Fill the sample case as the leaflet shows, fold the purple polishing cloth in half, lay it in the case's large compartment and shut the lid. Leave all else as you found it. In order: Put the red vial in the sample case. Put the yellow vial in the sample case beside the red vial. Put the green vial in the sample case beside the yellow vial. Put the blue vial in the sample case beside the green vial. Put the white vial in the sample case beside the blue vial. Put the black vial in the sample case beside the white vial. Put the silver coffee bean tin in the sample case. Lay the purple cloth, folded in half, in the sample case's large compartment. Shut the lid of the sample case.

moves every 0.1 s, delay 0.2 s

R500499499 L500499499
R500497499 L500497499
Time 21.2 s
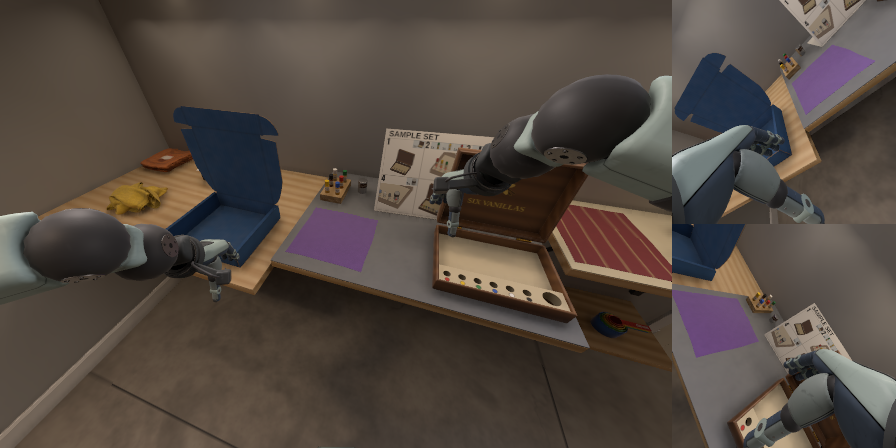C541 R555570340500600501501499600081t513490603i518589604m503590605r489590602e597524264 L446597324501600500499500400081t513510603i518411604m503411605r489410602e394537261 E501541

R500492499e500492501 L500491499e501492501
R500484498e500484501 L501484499e501484502
R501478498e500479501 L501478498e501479501
R501473498e498478500 L500473498e501477499
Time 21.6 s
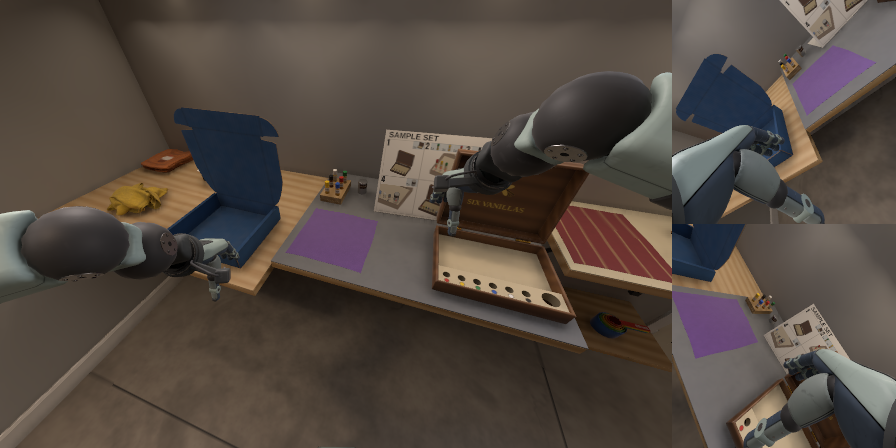C541 R555570340500600501501499600081t513490603i518589604m503590605r489590602e596525264 L446597324501600500499500400081t513510603i518411604m503411605r489410602e394538260 E501541

R500475499e498478501 L500475499e501478500
R500478499e499479501 L500478499e501479501
R500480499e500480501 L500480499e501480502
R500480499e500480501 L501480499e501480501
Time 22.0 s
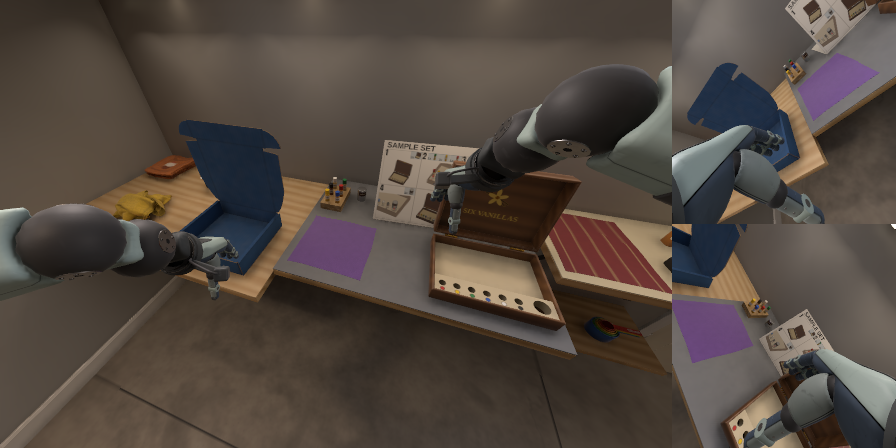C541 R555568340500600501501499600081t513490603i518589604m503590605r489590602e596525264 L446596324501600500499500400081t513510603i518411604m503411605r489410602e394538260 E501541

R501480499e500480501 L501480499e501480501
R501479499e499480501 L500479499e501480501
R500480498e500481501 L500480499e500480501
R500484498e501482502 L500484499e500482503
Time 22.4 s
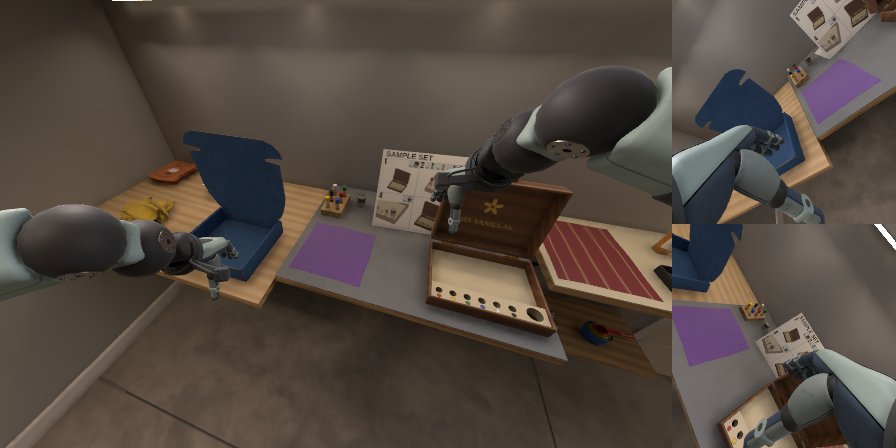C541 R555568340500600501501499600081t513490603i518589604m503590605r489590602e596525264 L446596324501600500499500400081t513510603i518411604m503411605r489410602e394538260 E501541

R500492499e502488503 L500491499e500488503
hold
hold
hold
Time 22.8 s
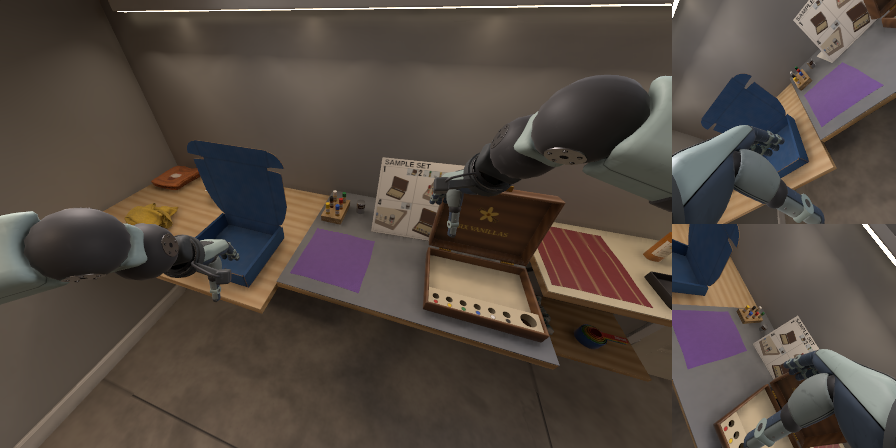C541 R555571340500600501501499600081t513490603i518589604m503590605r489590602e597524265 L446598324501600500499500400081t513510603i518411604m503411605r489410602e394537261 E501541

hold
hold
L501499498 E512508
E537523
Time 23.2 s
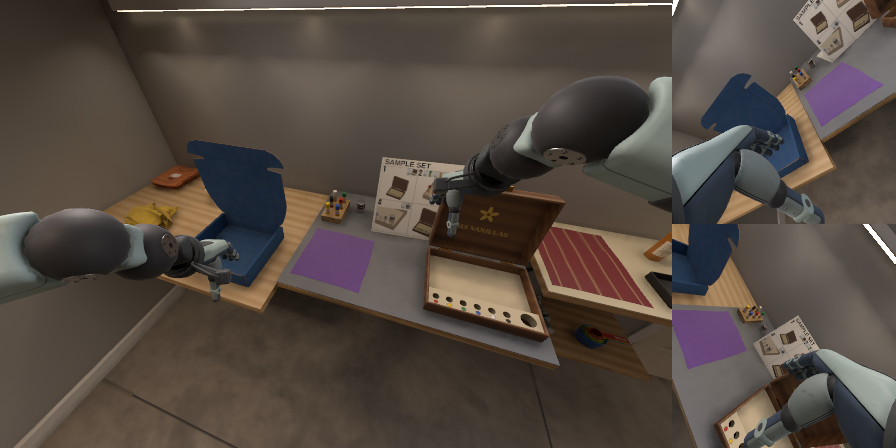C541 R555570340500600501501499600081t513490603i518589604m503590605r489590602e597524264 L446597324501600500499500400081t513510603i518411604m503411605r489410602e394537261 E501541

R501499499 E566541
E582551
E577548
E552532
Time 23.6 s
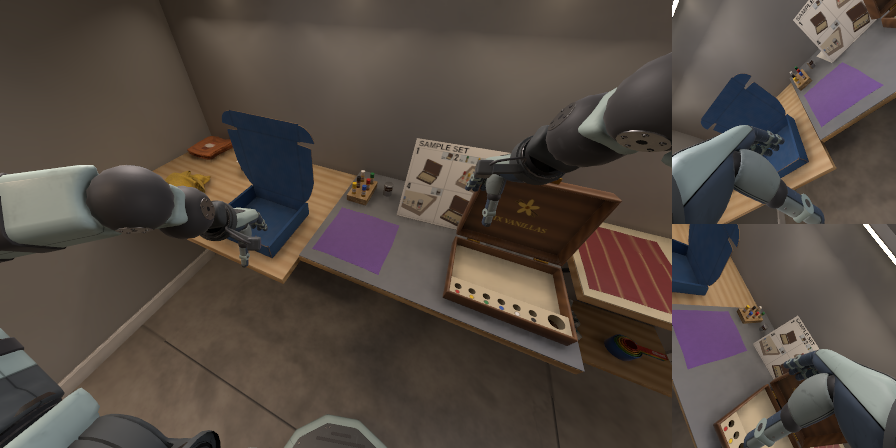C547 R573568331500600501518499598081t513490603i518589604m503590605r489590602e601522249 L463595333501600500482500402081t513510603i518411604m503411605r489410602e401535280 E511547

hold
hold
hold
hold
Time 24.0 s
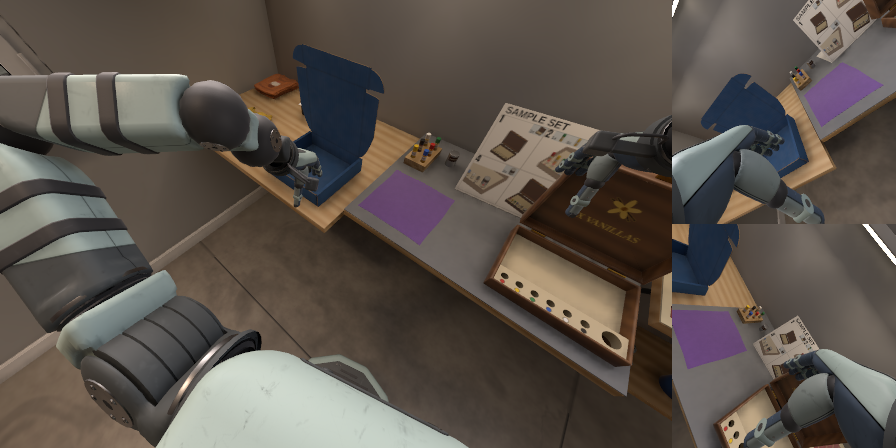C555 R594565314500600501540499592081t513490603i518589604m503590605r489590602e603519228 L488592342501600500461500408081t513510603i518411604m503411605r489410602e415532304 E524555

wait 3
B501501495
B504503487
B506505477
B509506468
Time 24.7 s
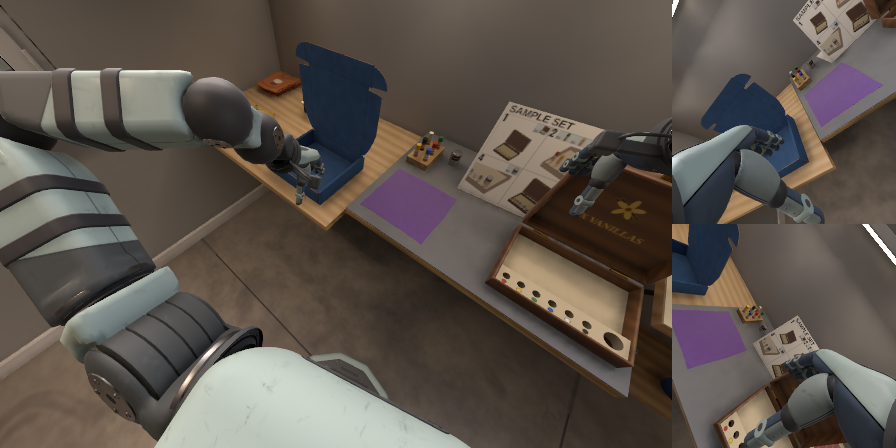C555 R595565314500600501540499592081t513490603i518589604m503590605r489590602e603519228 L488592342501600500460500408081t513510603i518411604m503411605r489410602e415532305 E524555

B511508459
B514510451
B516511444
B518512437
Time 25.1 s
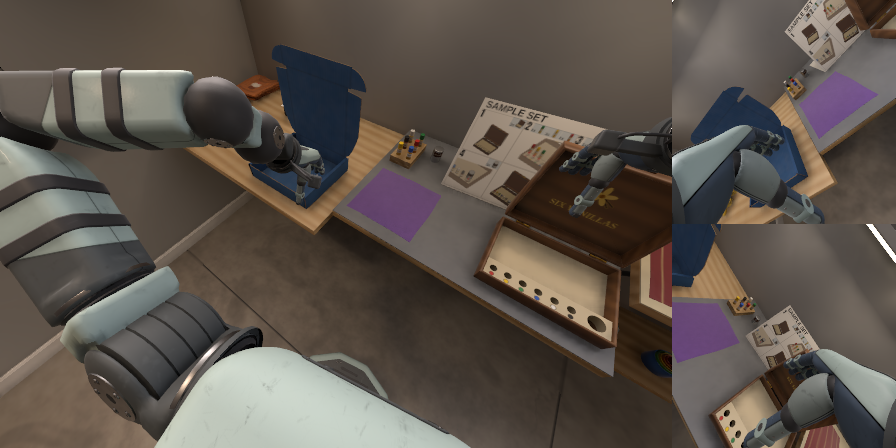C555 R595565314500600501540499591081t513490603i518589604m503590605r489590602e603519228 L488592342501600500460500408081t513510603i518411604m503411605r489410602e415532305 E524555

B519513431
B520514427
B521514424
B522514421
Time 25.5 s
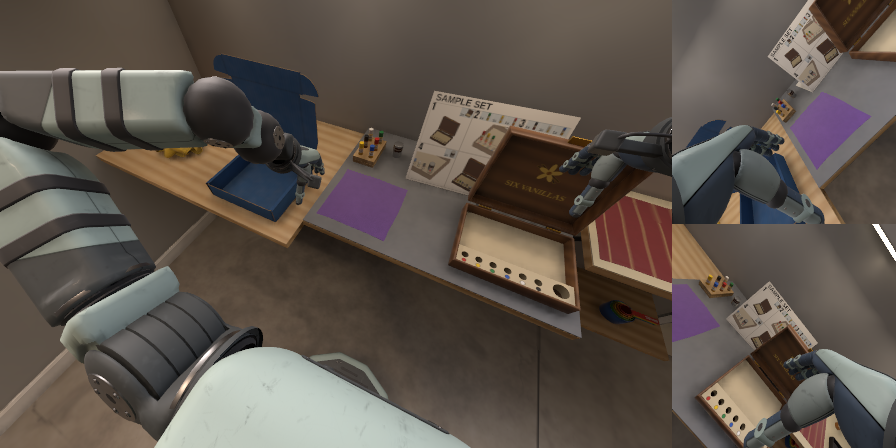C555 R595565314500600501540499591081t513490603i518589604m503590605r489590602e603519228 L488592342501600500460500408081t513510603i518411604m503411605r489410602e415532305 E524555

B523515420
B523515420
B522515421
B521515423
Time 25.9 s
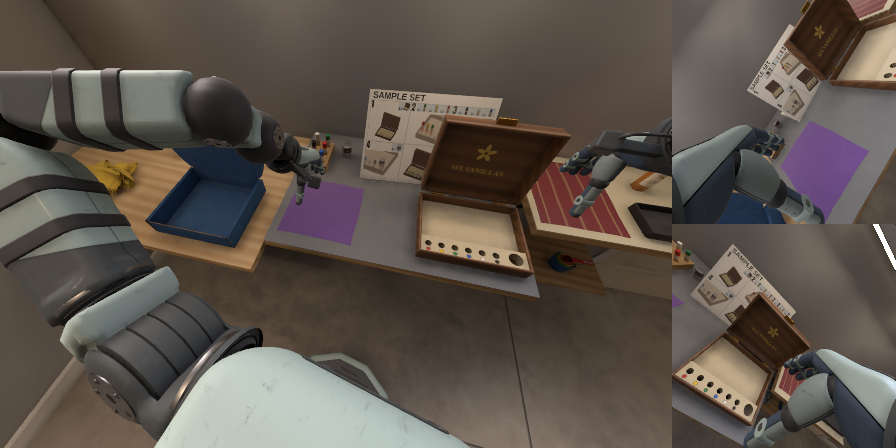C555 R595565314500600501540499592081t513490603i518589604m503590605r489590602e603519228 L488592342501600500460500408081t513510603i518411604m503411605r489410602e415532305 E524555

B520514426
B520513430
B518512436
B516511442
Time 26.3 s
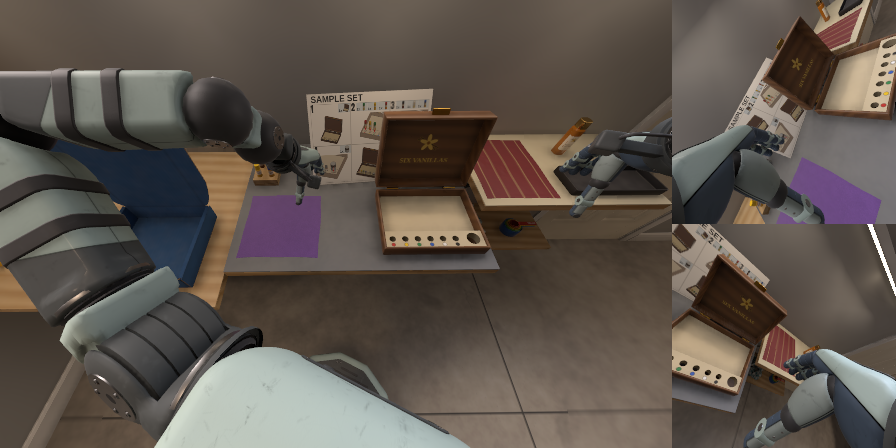C555 R595565314500600501540499592081t513490603i518589604m503590605r489590602e603519227 L488592342501600500460500408081t513510603i518411604m503411605r489410602e415532304 E524555

B514510449
B512509457
L499499498 B509507465
B507505474
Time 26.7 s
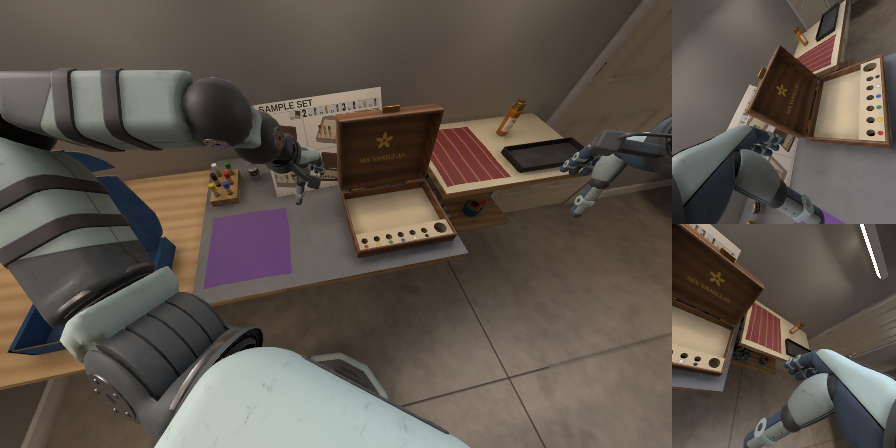C555 R595565314500600501540499592081t513490603i518589604m503590605r489590602e603519227 L488592342501600499460500408081t513510603i518411604m503411605r489410602e415532304 E524555

B504503484
B502501493
hold
hold
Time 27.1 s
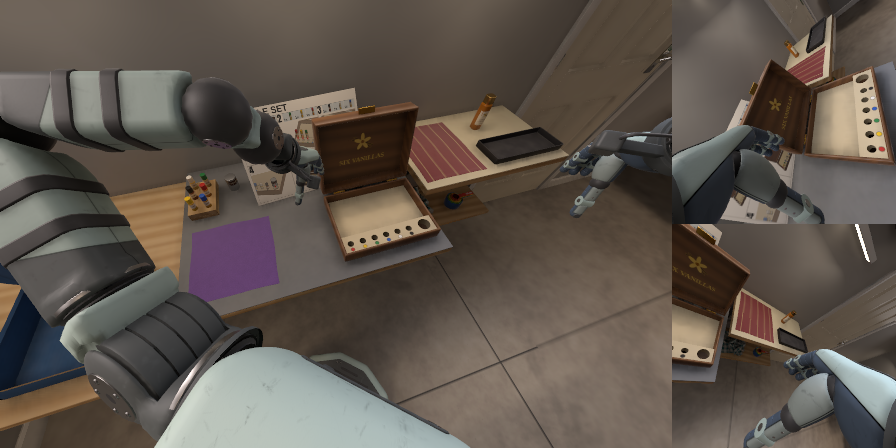C555 R594565314500600501540499592081t513490603i518589604m503590605r489590602e603519227 L488592342501600500460500408081t513510603i518411604m503411605r489410602e415532304 E524555

hold
hold
hold
Lr500501500
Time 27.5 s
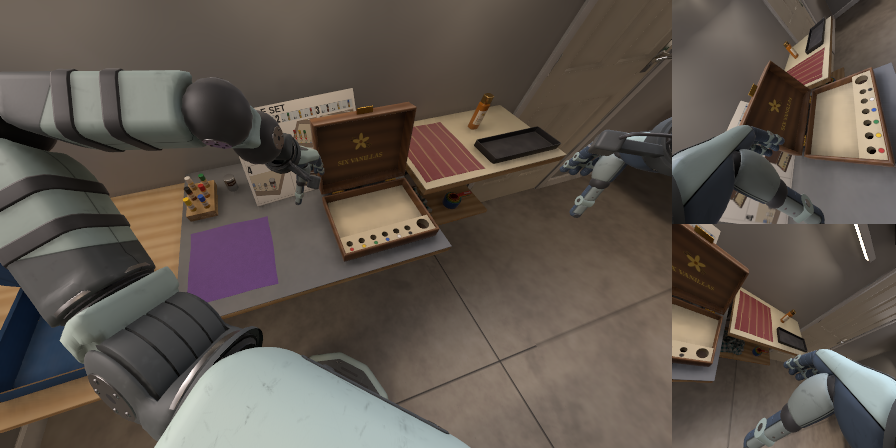C555 R595565314500600501540499592081t513490603i518589604m503590605r489590602e603519228 L488592342501600500460500408081t513510603i518411604m503411605r489410602e415532305 E524555

Li501500500r500515501
Li502500500m501500500r500540492
Lm502500500r502553468
Lr502538454
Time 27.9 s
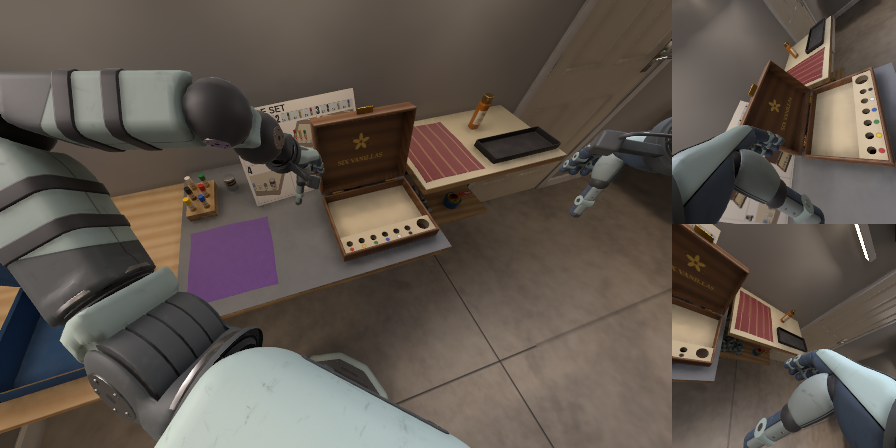C555 R595565314500600501540499592081t513490603i518589604m503590605r489590602e603519228 L488592342501600500460500408081t513510603i518411604m503411605r489414603e415532304 E524555

hold
hold
Lr500500495
R501499497 L498500499t500499500i500504501m500501500
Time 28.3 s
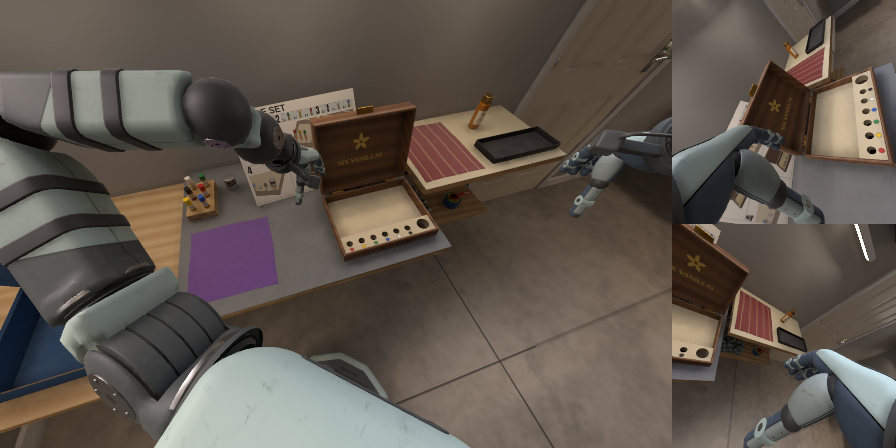C555 R595565314500600501540499592081t513490603i518589604m503590605r489590602e603519228 L488592342501600500460500408081t513510603i520411604m505411605r491466561e415532304 E524555

R506499489 L490503503500496500500t500496501i500508501m500505500
R513499480 L478507509500491500500t500492501i500510501m500508500
R520499471 L466511514500486500500t500490501i500510500m500510500
R523499466 L458515518501483500500t500489500i500510500m500511500
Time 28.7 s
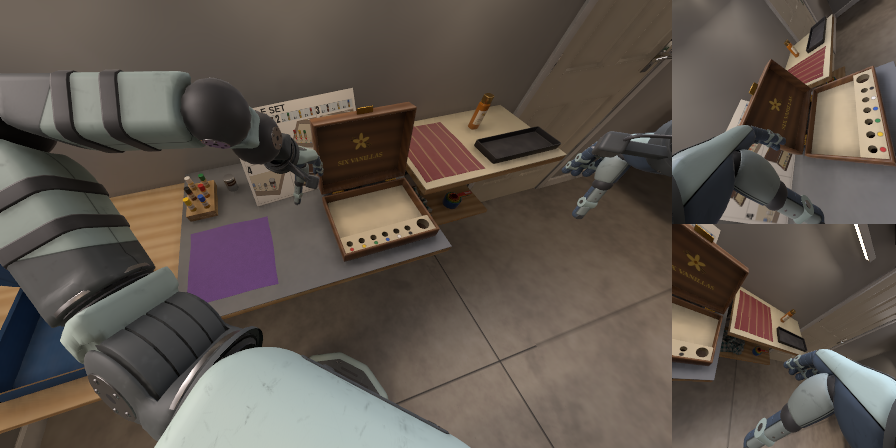C555 R596565312500600501540499592081t513490603i518589604m503590605r489590602e604520226 L486593342501600499462500407081t513509604i520415605m505412605r491466556e414533304 E524555

R520500469499500500500 L454516520501482500500t500489500i500511500m500511500
R515500476 L453517521500482501500t500489500i500511500m500511500e484517494
R508500486 L453517521500481501500t500489500i500511500m500511500
R503500495 L453517521500481500500t500489500i500505500m500511500
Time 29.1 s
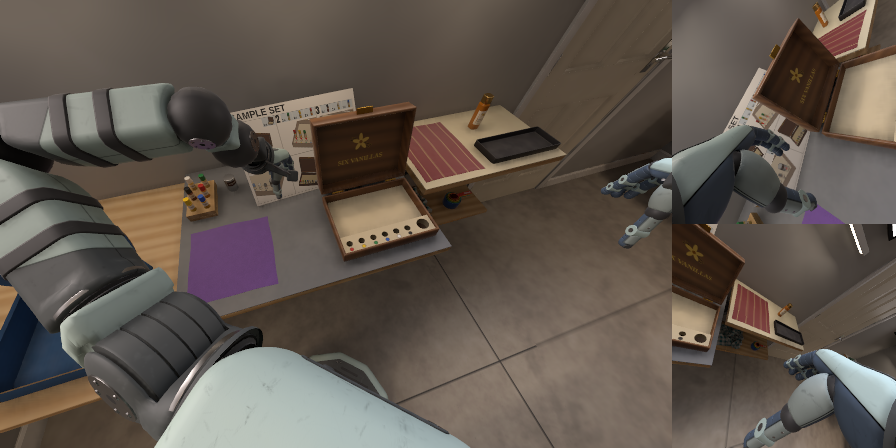C555 R605565300500600501540499592081t513490603i518589604m503590605r489590602e610524214 L469599351501600500485500401057t513496604i520429606m505425605r491466556e406541303 E524555

L454517521500481500500t500491500i500505500m500505500
L453517521501481501500t500497500m500505500
L453516521501481501500i500501500m500501500
L454516520500482500500t500495499i500504499m500504499r500500499
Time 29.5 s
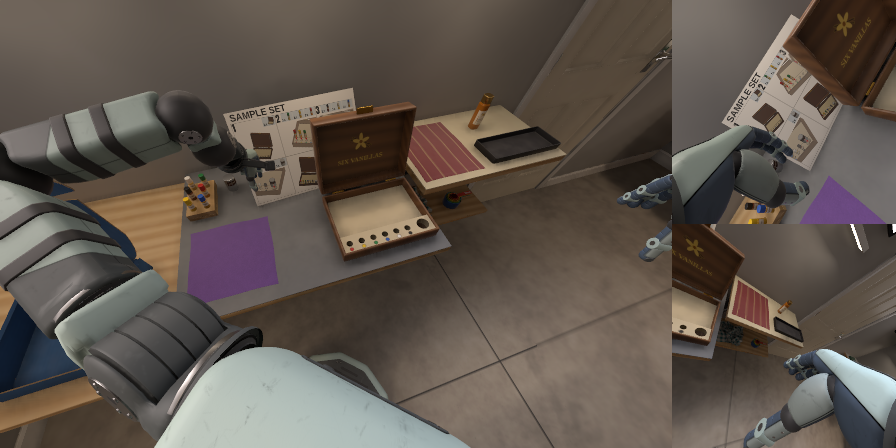C555 R607565296500600500540500592081t513490603i518589604m503590605r489590602e611526211 L449607360501600499514499401033t513484605i520438606m505438605r491466556e400550300 E524555

L454516520500482500500t500499500i500501500m500501500r501500500
L454516521501481501500t500498500i500502500m500501500
R500499499 L454517521501481501500t500501500i500499500
L454517521500481501500
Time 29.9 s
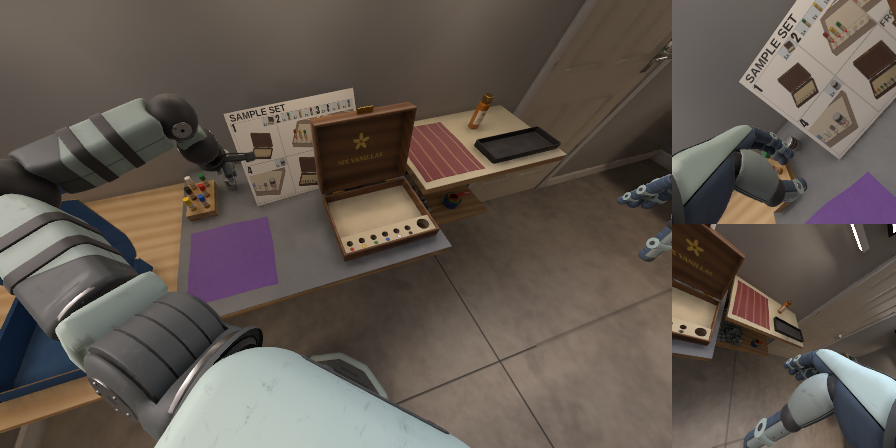C555 R607565296500600500540500592081t513490603i518589604m503590605r489590602e611526211 L428615370501600499541499409027t513480604i520442605m505441605r491466555e397556299 E524555

L454516520500481501500
L455516520501482500500r499500500
L456518519501482500500
L459519518501483501500
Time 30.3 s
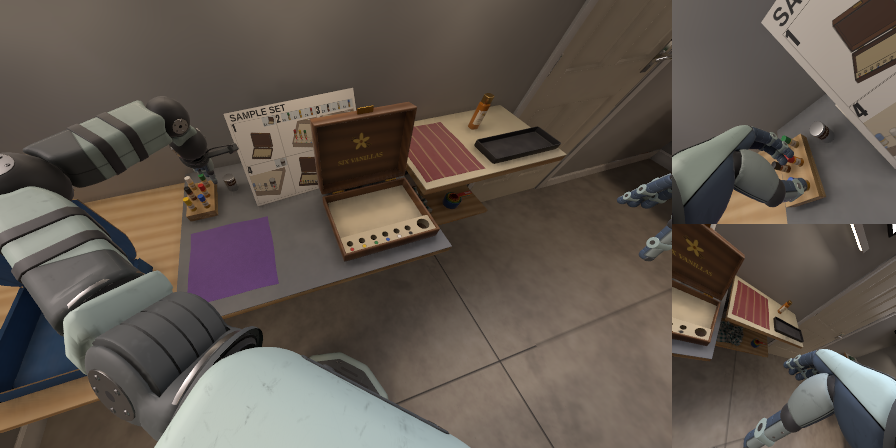C555 R607565296500600500540500592081t513490603i518589604m503590605r489590602e611526211 L407622379500600499565499424028t513481604i520441605m505440605r492466556e400556303 E524555

L473520512500489501500
L487520505500495500500
L496513500501498500500
hold
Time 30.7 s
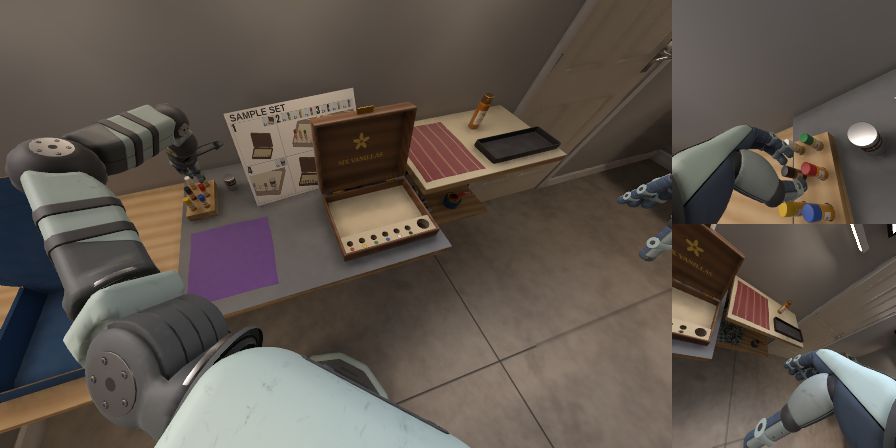C555 R607565296500600500540500592081t513490603i518589604m503590605r489590602e611526211 L391631387500600499581500441028t513481604i520441605m505440605r491466556e408556311 E524555

hold
hold
hold
hold
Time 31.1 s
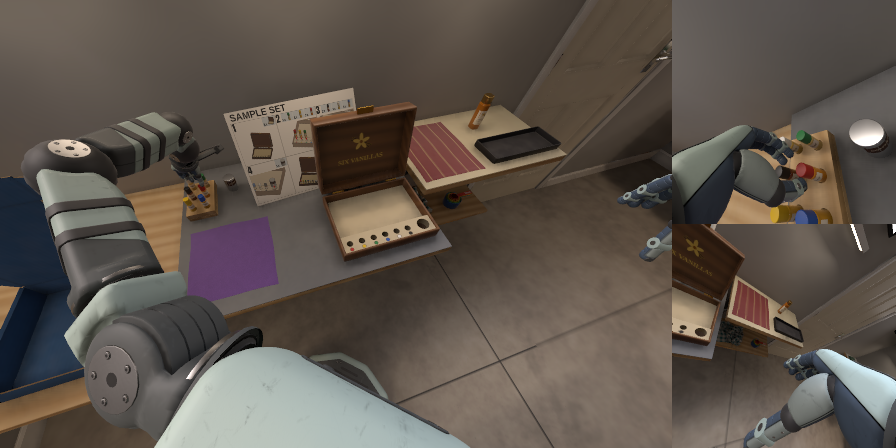C555 R607565296500600500540500592081t513490603i518589604m503590605r489590602e611526211 L390635387500600500582500443028t513481604i520441605m505440605r491466556e408558312 E524555

R501500498
L501498498
R501499497
hold
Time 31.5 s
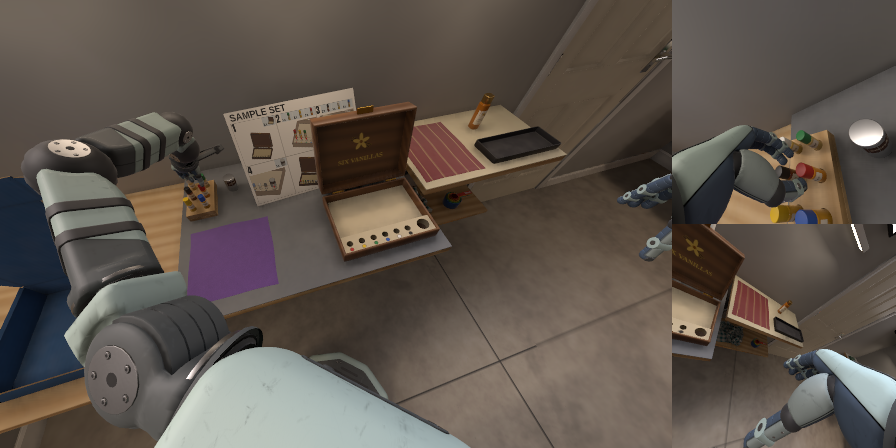C555 R607565296500600500540500592081t513490603i518589604m503590605r489590602e611526211 L390635387500600500582500443028t513481604i520441605m505440605r491466556e408558312 E524555

hold
hold
L500504500
L499509500
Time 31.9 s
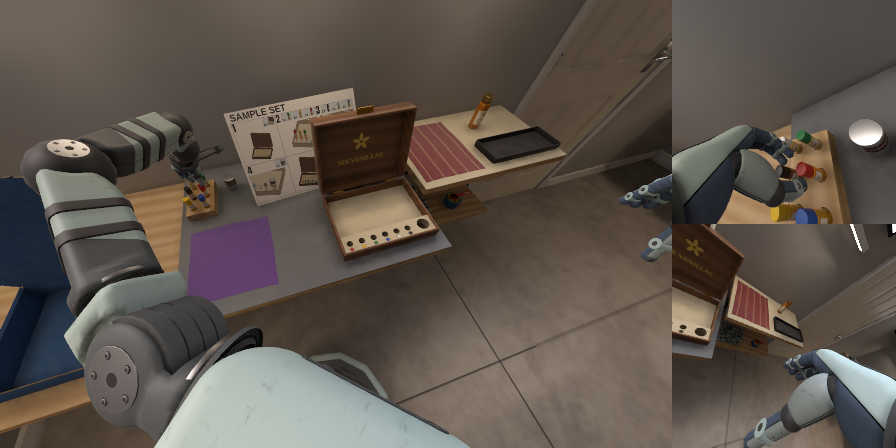C555 R607565296500600500540500592081t513490603i518589604m503590605r489590602e611526211 L390635387500600500582500443028t513481604i520441605m505440605r491466556e408558312 E524555

L499510500
L500509500t500499500i500501500m500501500
L501509499t500496500i500504500m500505500
L501508498
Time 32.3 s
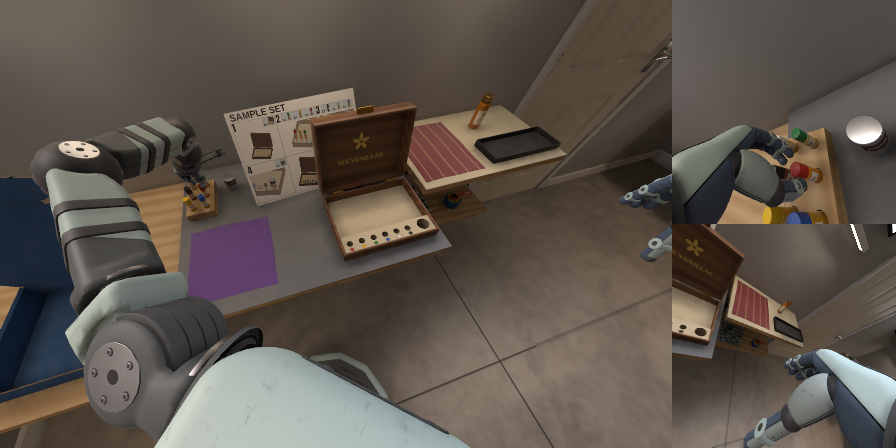C555 R607565296500600500540500592081t513490603i518589604m503590605r489590602e611526211 L389639388500600500582500443028t513481604i520441605m505441605r491466556e409559313 E524555

L500504498t500496500i500504500m500505500
L500501498t500496500i500504500m500505500
Li500504500m500505500
Lt500497500i500504500m500505500
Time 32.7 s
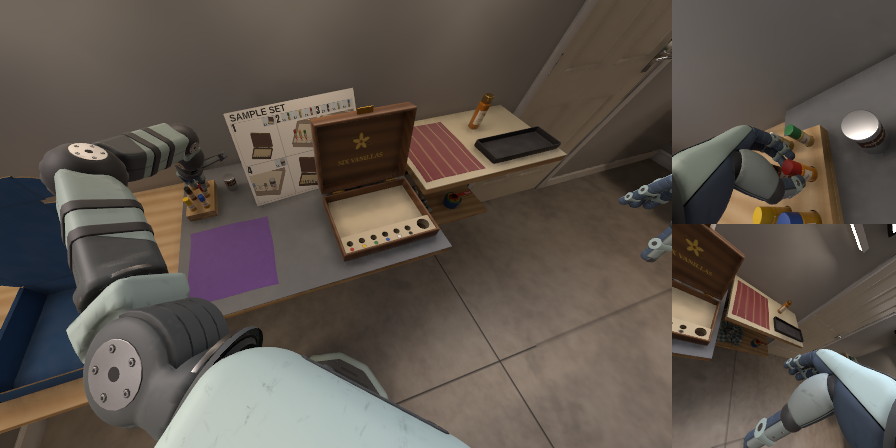C555 R607565296500600500540500592081t513490603i518589604m503590605r489590602e611526211 L389642388500600500582500442019t513477604i520445605m505446605r491466556e410561314 E524555

L501498499t500497500i500504500m500505500
L501495499t500501500i500505500m500500499
L500489499t500494498i500502499m500502498r500500499
L500478498t501487496i499504498m500505497r500500498
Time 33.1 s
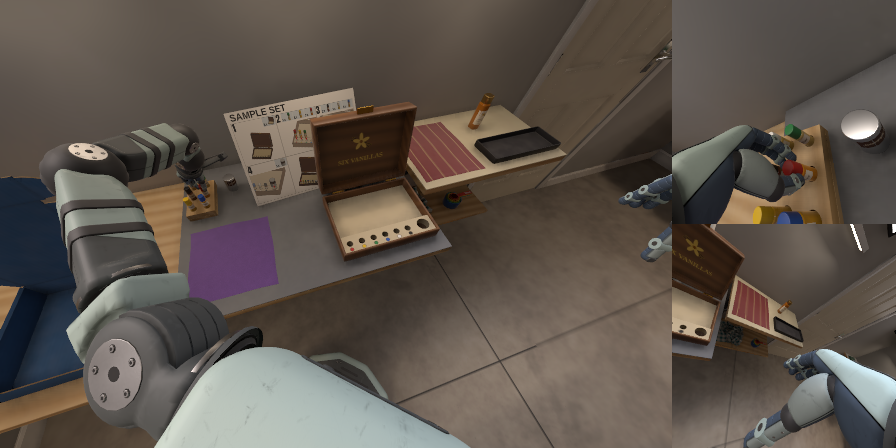C555 R607565296500600500540500592081t513490603i518589604m503590605r489590602e611526211 L390641388500600500582500443013t513476605i520449606m505451606r491466556e410561314 E524555

L501468498t501484495i499504498m500506498r500500497e496490494
L507460496500502500500t501489497m500505498e494488492
L516458493500504500500r500500498
L530469487500508500500i499506498m499506498r500500498
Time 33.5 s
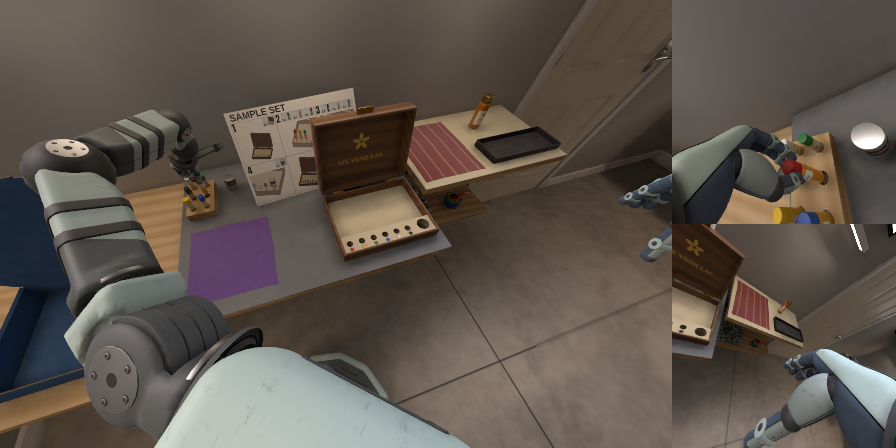C555 R607565296500600500540500592081t513490603i518589604m503590605r489590602e611526211 L390631388500600500582500442011t513473604i520449605m505451605r491466553e408558312 E524555

L542484482500512500500r500500498
L547493480500514500500t501488497r500500498
L548497480500514500500t501487496i499507498m500507497r500499498e499491495
L549499479500513500500t502485495i499508497r500499498e505483498
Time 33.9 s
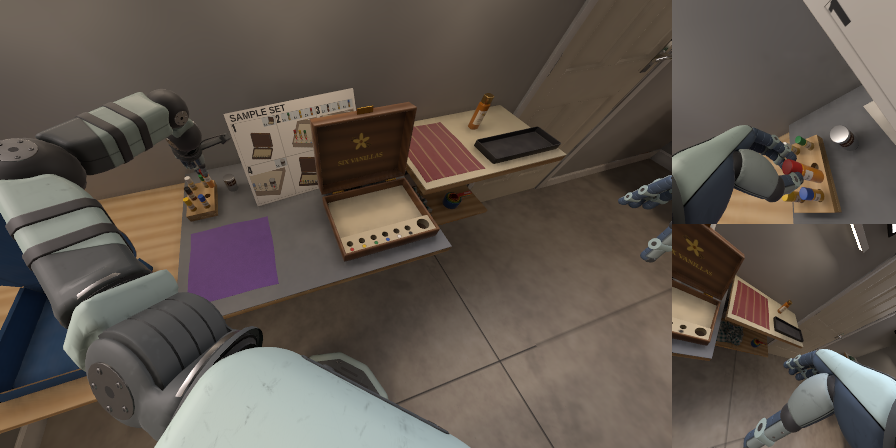C555 R607565296500600500540500592081t513490603i518589604m503590605r489590602e611526211 L404621382500600500573500431011t513474604i520449605m505451605r491466551e404553306 E524555

L549499479500513500500r500499498
L549499479499514499500t501484495i498509497m500508496r500499498
L548500479499514499500
L548500479500514500500e515484507
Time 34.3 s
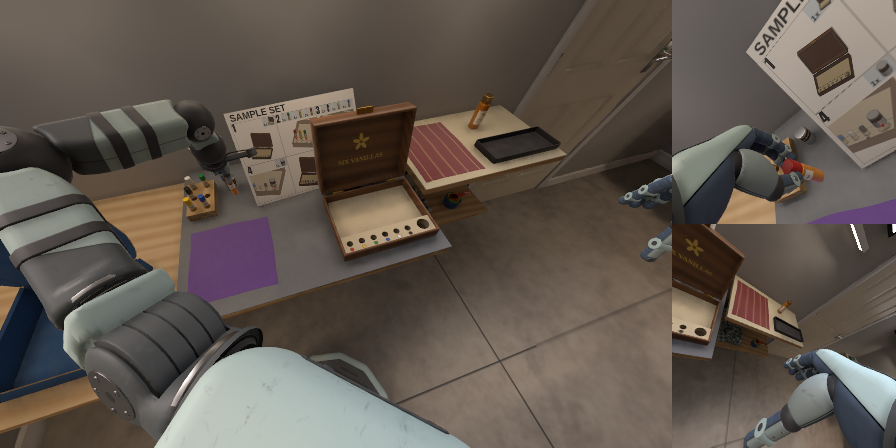C555 R607565296500600500540500592081t513490603i518589604m503590605r489590602e611526211 L425620374499600500557501418010t513473604i520450605m505451605r491465548e404549305 E524555

L548499479500514500500e521479508
L547499479499513499500
L547499480499513499500
L548499480500514499500
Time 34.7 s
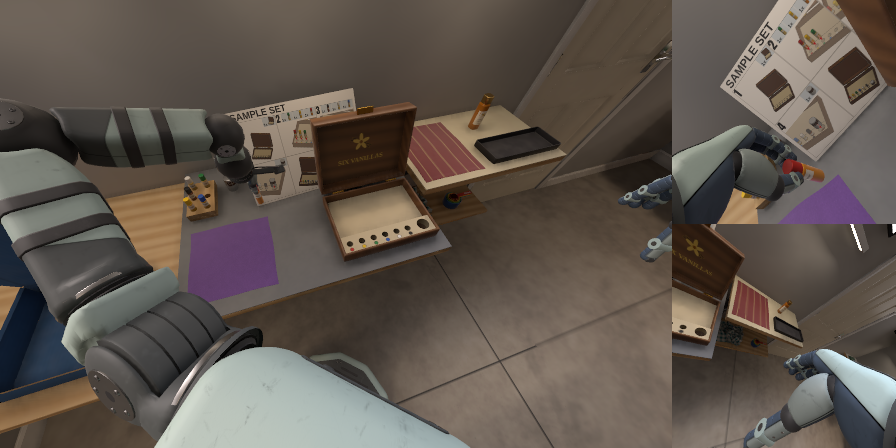C555 R607565296500600500540500592081t513490603i518589604m503590605r489590602e611526211 L447620365500600500539500408010t513473604i520450605m506451605r491465547e411542307 E524555

L548499480500514500500
L547499480500513500500
L547499480500513499500
L548500480500514499500e533493510
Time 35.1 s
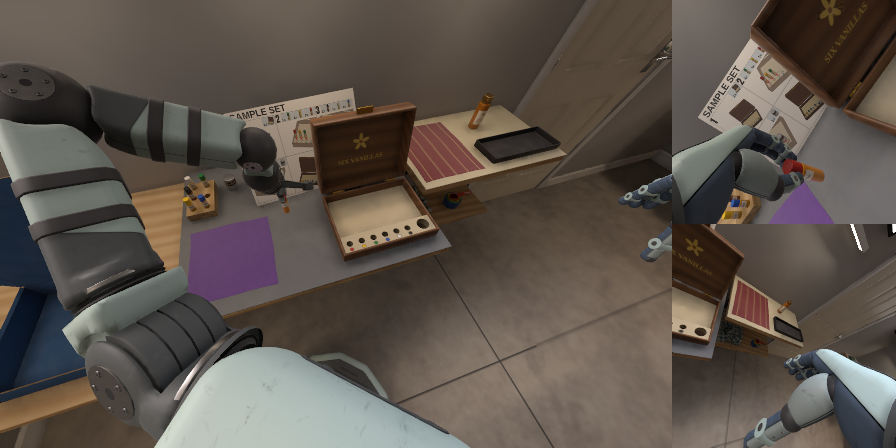C555 R607565296500600500540500591081t513490603i518589604m503590605r489590602e611526211 L468620357499600500519500402010t513473604i520450605m506451605r491465547e422535312 E524555

L547500480500514500500e535494509
L547499480500514500500e537494507
L547499480500514499500
L547501480500513499500
